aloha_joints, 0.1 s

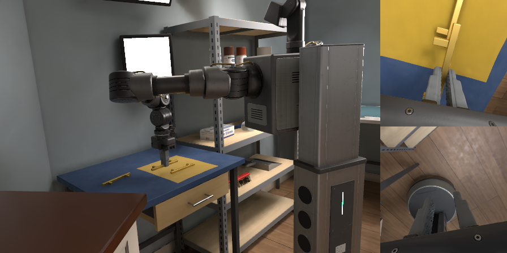R joints 110 31 -115 127 -68 6 3, 426 -215 922, 0 0 -100, 0 -100 0, 32. L joints 99 75 -116 127 -75 -8 -105, 348 451 840, 0 0 -100, -91 -41 0, 10. Torso joints 699. Base. Camera -815 782 1234, 91 -36 -19, -38 -92 -6
[1.726, 1.302, -2.022, 2.218, -1.303, -0.147, -1.837, 0.09, 1.928, 0.549, -2.008, 2.223, -1.194, 0.098, 0.055, 0.29, 0.699, 0.000, 0.000, 0.000]

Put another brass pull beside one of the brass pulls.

[1.729, 1.121, -2.040, 2.244, -1.269, -0.145, -1.654, 0.00, 1.931, 0.551, -2.007, 2.224, -1.194, 0.101, 0.055, 0.29, 0.697, 0.000, 0.000, 0.000]
